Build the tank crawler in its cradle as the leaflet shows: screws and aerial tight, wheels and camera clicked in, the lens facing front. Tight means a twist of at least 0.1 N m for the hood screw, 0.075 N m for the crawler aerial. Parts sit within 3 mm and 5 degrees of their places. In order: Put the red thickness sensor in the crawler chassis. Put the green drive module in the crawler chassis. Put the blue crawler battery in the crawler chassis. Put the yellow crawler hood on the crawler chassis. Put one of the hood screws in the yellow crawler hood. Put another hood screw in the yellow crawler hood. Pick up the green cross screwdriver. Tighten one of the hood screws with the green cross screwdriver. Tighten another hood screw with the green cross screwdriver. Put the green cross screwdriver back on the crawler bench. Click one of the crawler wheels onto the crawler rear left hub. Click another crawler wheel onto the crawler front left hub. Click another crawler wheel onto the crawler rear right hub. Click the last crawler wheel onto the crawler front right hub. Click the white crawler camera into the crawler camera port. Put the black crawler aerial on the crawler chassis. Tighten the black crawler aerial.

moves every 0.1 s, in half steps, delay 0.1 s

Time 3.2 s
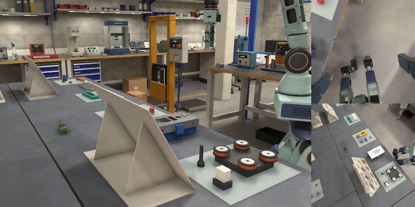C514 R570521622500600500533500594138e636442564

hold
B501499503
B504497510
B508494520
B513492531
B516489541
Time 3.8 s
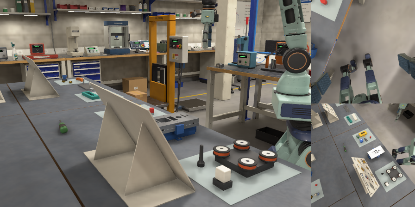C514 R566521620500600500529500596138e634442565

B520487549
B523485556
B526483564
B528482570
B530481573
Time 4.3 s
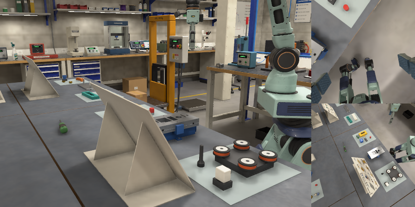C514 R543521610500600500508500600138e623442570

B531480577
B531480577
B532480578
B532481577
B530481574
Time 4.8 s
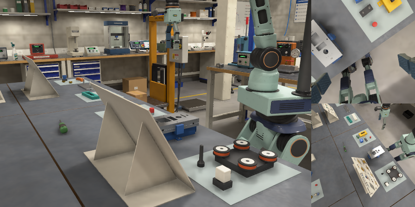C514 R517521588500600500478500598138e605442573

B528482570
B527483566
B524485559
B521486552
B517488543
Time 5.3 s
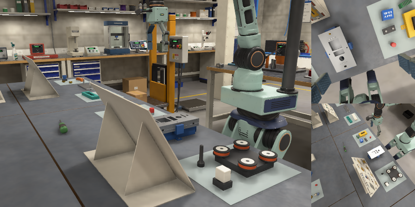C514 R500521564500600500454500589138e589442571

B513491534
B509493525
B506496515
hold
hold
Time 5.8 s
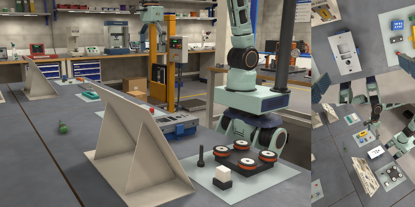C514 R496521553500600500446500584138e582442569

hold
hold
hold
hold
hold
R500502500e499490498
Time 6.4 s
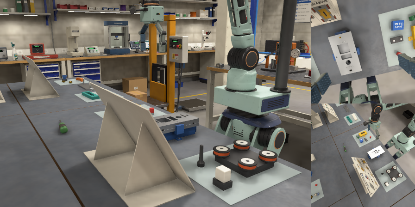C514 R496521553500600500446500584138e582442569

Re497480499
Re496472500
Re495470498
Re494466496
Re494464496
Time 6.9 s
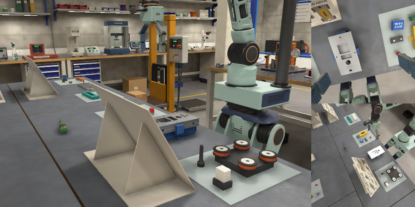C514 R496521553500600500446500584138e581437568

Re495466498
Re495470498
R500498500e495476498
Re497484499
hold
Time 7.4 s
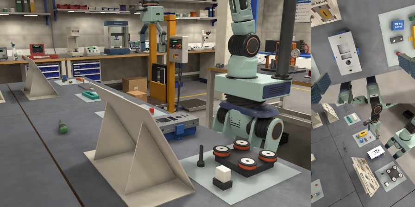C514 R496521553500600500446500584138e579428568

hold
R498516516500500500460
R499536535500500500460
R500554552500500500460
R498564562500500500460
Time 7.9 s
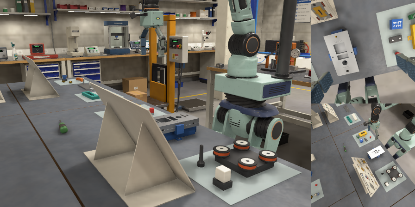C514 R496527558500600500446500584126e578428568

R498572568500500500460
R497576571500500500460
R499574570501500502460
R499574570501500502473
R499574570
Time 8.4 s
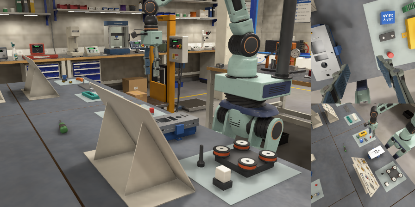C514 R495547577500600500446500584055e570430569

R499576570
R499574570
R499574570
R498574568
R498572562
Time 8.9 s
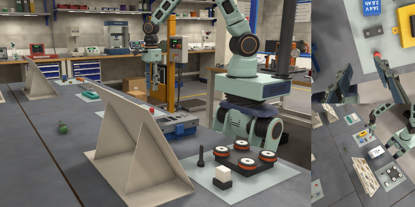C514 R495568596500600500446500584050e556437573

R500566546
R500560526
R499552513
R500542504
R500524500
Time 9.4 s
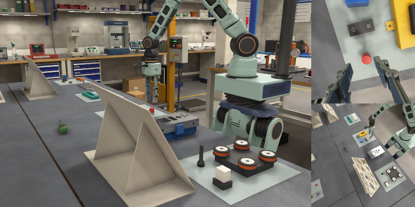C514 R495585606500600500445500584050e543445580

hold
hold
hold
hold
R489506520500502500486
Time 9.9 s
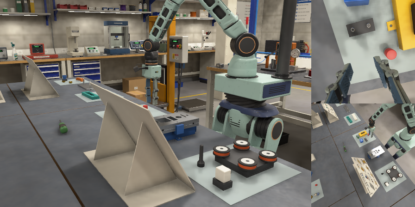C514 R495587606500600500446500584050e541447580

R478514540
R473518548
R471518549
R472520547
R477522542
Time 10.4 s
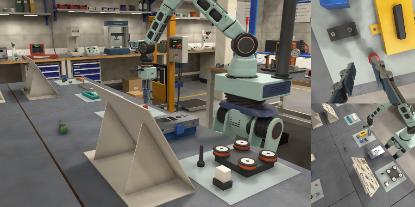C514 R488591617500600500446500584036e536452586

R487528525500500500500
R497532508
R500520500
hold
hold
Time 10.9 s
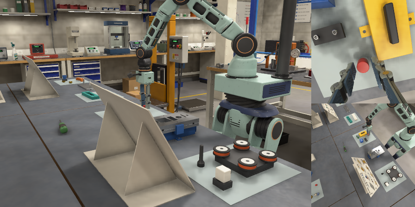C514 R486597621500600500446500584036e531459591

R500500500500500500464
hold
hold
hold
hold
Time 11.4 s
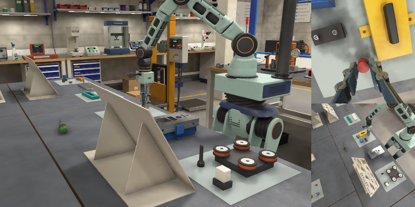C514 R486597621500600500446500584025e531459591

hold
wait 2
R500474500e510484487
R500446500
R502420499
R504406494500500500500
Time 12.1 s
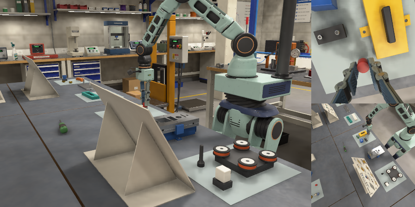C514 R486591621500600500446500584024e534455589

R514410470
R526428443
R538460421
R544484408
R548498402
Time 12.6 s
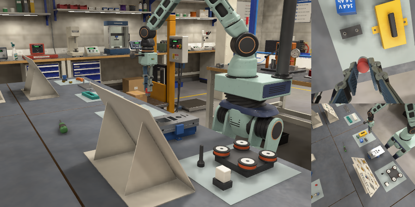C514 R491571610499600500446499584024e548441580

R548500402
R548500402
R548500402
R547500400
R546500403
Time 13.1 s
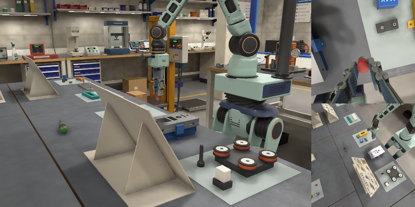C514 R504571582499600500446499584024e560434569

R548500402
R548498402
R548498402
R548500402
R542508413
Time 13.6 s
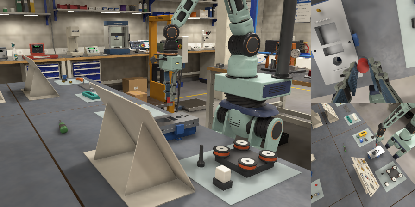C514 R518571555499600500446499584024e570431561

R535516429
R521530457
R509538481
R502526495e483512481
hold
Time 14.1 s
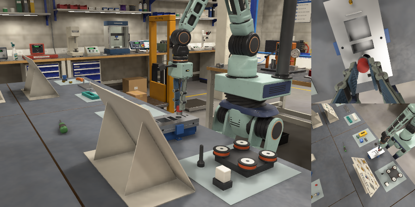C514 R525577539500600500446500584024e570433554

hold
hold
R495500509
R494498516502500499500
hold
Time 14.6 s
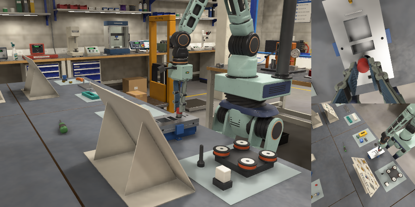C514 R525578540500600500446500584024e569433553

hold
R500500500
hold
hold
R500504500
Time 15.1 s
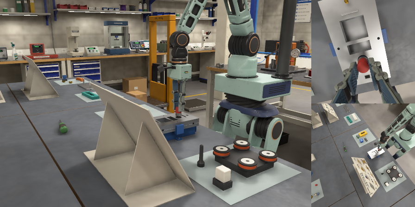C514 R525578541500600501446500584024e569433553

R500508500499500503500
R500510500
R500508500
R502508499
R500508500
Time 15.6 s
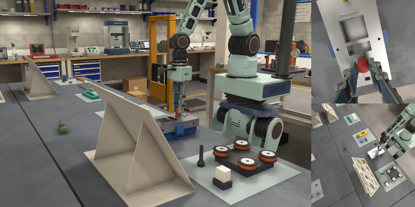C514 R525580541499600500446499584024e568434553

hold
hold
hold
R500508500
R500516500
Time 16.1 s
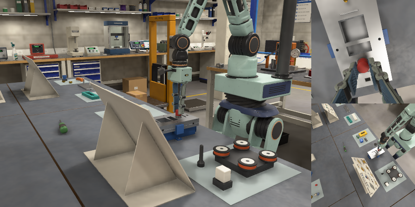C514 R525581541499600500446499584024e567434552

R500518500
R500516500500500500517
hold
hold
R502500499
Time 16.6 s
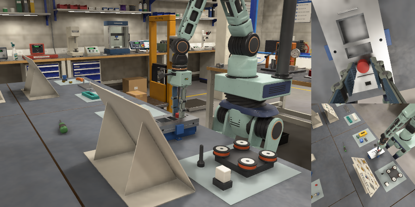C514 R524585541499600500446499584040e564436551

R502496499
R500474500
R497450503500500500537
R484432513
R467430525500498500500
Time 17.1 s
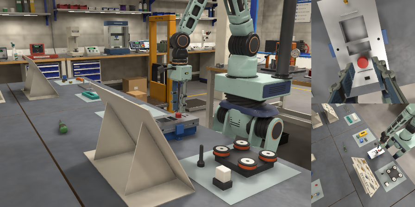C514 R524577542499600500446499584041e568434553

R441458544
R422492561501496497500
R411508568501496497500
R411510568500496500500
R414508569501496502500
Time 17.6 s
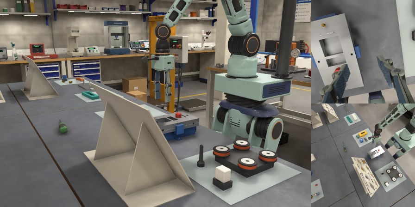C514 R505570556500600500444500583071e565434559

R413508567501496502500
R411508568501496502500
R413508567501496502500
R413508567501496502500
R411508568501496502500
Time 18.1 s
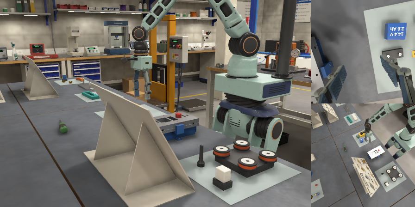C514 R481573575500600500440500580078e547443565

R413508567501496502500
R415508566501496502500
R413508567501496502500
R413508567501496502500
R417512565499496503500
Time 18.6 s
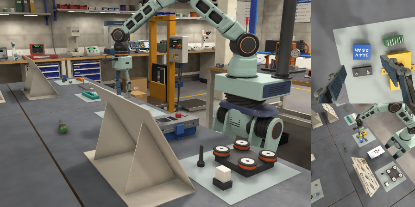C514 R457575593501600500437501578078e531458574

R422518561499496503500
R441532544
R461544527502498504500
R481548512
R493544505
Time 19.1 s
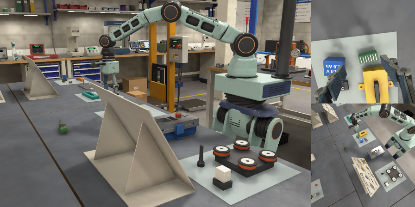C514 R441583606501600500435501576078e519478584

R498528501
hold
hold
hold
R499514507500502500500
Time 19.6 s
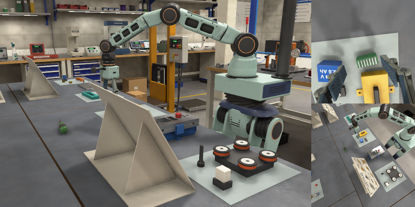C514 R440588606499600500435500576078e517481584

R499528513
R499534513e489526500
R499532509e490524498
R499530503e492520501
R501526502e492516501
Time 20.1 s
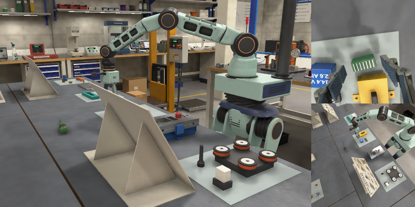C514 R440595609500600500436500576078e516486585

R500514500e497506503
hold
R500500500
R500500500500500500460
R500500500502500499460
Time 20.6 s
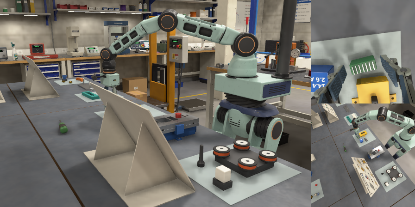C514 R440598609499600500436500577078e515488585

R500500500502500499460
R500500500500500500460
R500500500500500500460
R500500500500500500490
R500500500500500500490
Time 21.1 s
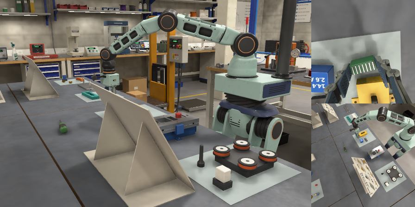C514 R440598609500600501436499577053e515488585

R500500500500500500490
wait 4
R500476500
R500450500
R500424500
R503412497
R517408484499502498500
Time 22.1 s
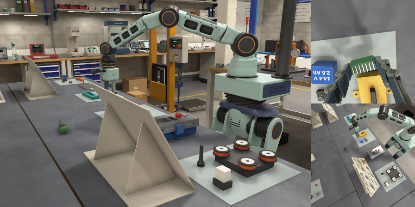C514 R440588609499600501436499576053e517482585

R534420468
R555450451499502498500
R569478436499504498500
R575494430
R576498429499504498500
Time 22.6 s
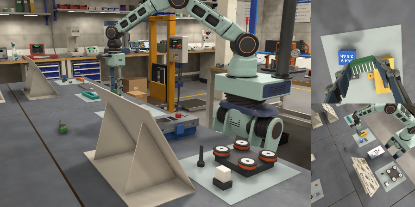C514 R451571598499600500437499578053e528462577

R576500429499504498500
R575500430499504498500e547456456
R576498429501504497500
R576498429501504497500
R576500429499504498500
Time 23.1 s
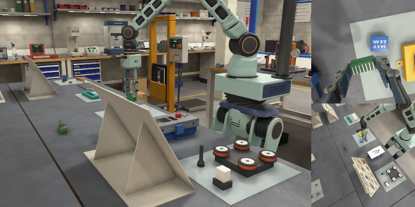C514 R473571579499600500440499580053e541447566

R575500430499504498500
R575500430
R576500429499504498500
R576500429499504498500
R576498429499504498500
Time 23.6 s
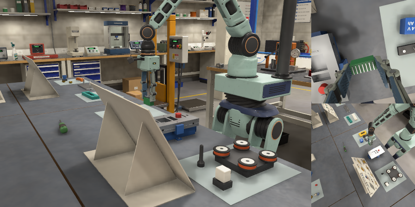C514 R494571559499600500443499582053e556438559

R576500427499504498500
R573502430
R562510441500502500500
R547522456500502500500
R529534475499502498500
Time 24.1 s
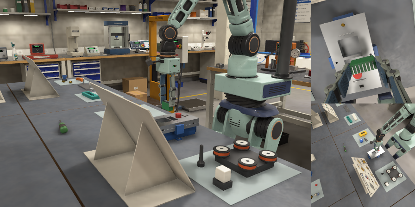C514 R514572540499600501446499584053e568434553

R511538489
R503524497
hold
hold
hold
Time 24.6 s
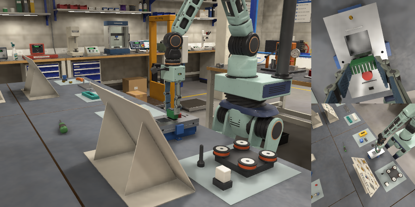C514 R518579537500600500447500585053e565436550

R498504501
R496506502
R498508501
R500508500
R500506500
